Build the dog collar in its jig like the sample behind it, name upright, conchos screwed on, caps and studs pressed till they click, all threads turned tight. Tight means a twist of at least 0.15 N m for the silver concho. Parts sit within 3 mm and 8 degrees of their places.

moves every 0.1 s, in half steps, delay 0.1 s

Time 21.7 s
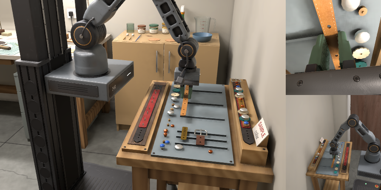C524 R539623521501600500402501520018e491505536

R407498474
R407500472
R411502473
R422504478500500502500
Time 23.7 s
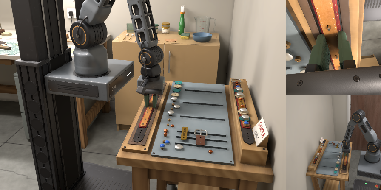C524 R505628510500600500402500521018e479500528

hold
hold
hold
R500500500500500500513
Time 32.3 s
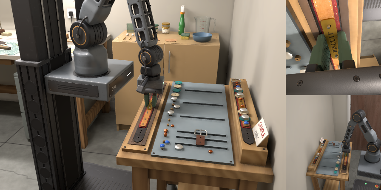C524 R505628511500600500402500520018e478499529

hold
hold
hold
R500490500
R503478495500500500508
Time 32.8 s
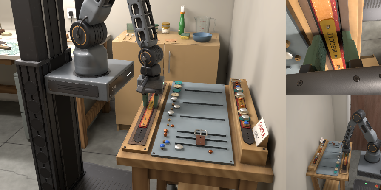C524 R505627511500600500402500520030e478499529

R513468478
R526468456
R539480435
R547494424
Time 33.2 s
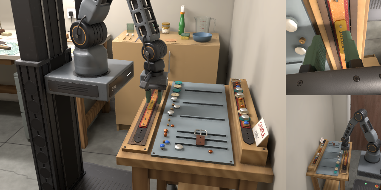C524 R508622506500600500402500520030e475497529

R550500417
R550500415
R548500418
R548500418
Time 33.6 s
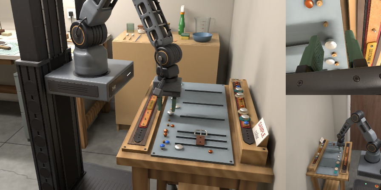C524 R520621486500600500402500521038e480503521

R550500417
R550502417
R550502419
R548500418
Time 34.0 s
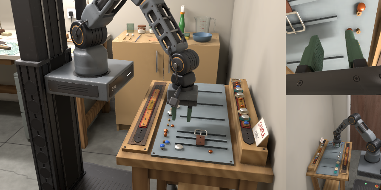C524 R531621468500600500402500521038e485512512

R545500422
R542502431
R533510448
R521516464
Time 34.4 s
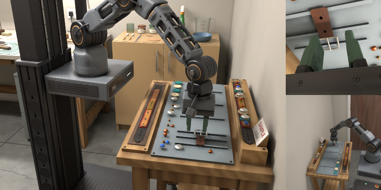C524 R541621452500600500402500521038e490524504

R511512482
hold
hold
hold
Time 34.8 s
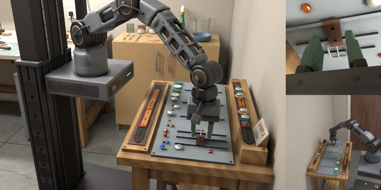C524 R543623449500600500402500521038e492530501

R500514500
R498526500
R498528500
R500520500
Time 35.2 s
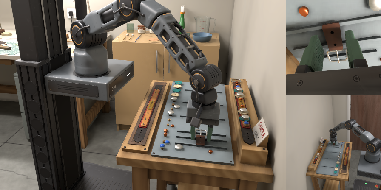C524 R542627449500600500402500521038e493532501

R500512500
R500506500
hold
R500502500500498500477
hold
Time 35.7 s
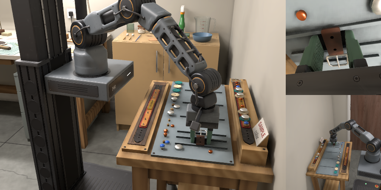C524 R542629449500600500402500521038e493533500

R500500500500500500500
hold
hold
hold
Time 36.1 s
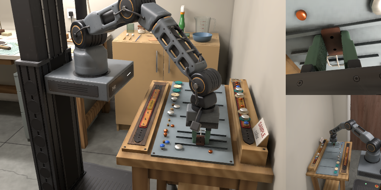C524 R542629449500600500402500520026e493533500

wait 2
R500490500
R499480506
R493474531
R485476561
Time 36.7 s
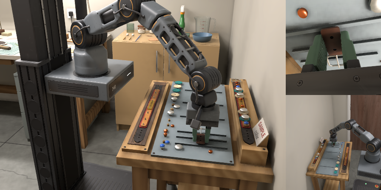C524 R542627449500600500402500520026e493532501

R481484584
R476494597
R475498601
R475498601
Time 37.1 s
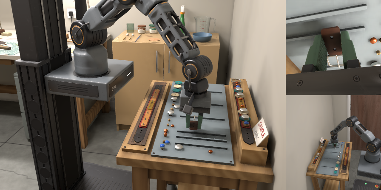C524 R538624466500600499402501520026e490519510

R475500601
R475500603
R475500601
R475500601
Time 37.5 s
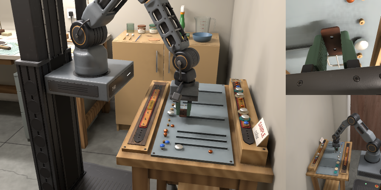C524 R533624488500600499402501520026e488509520

R475500603
R477498601
R477500601
R477500601
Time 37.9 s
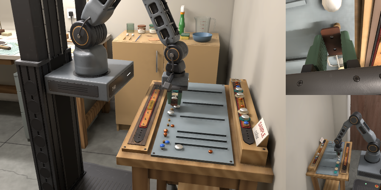C524 R527624511500600499402501520026e486503531

R475500601
R475500601
R477500601
R477500601
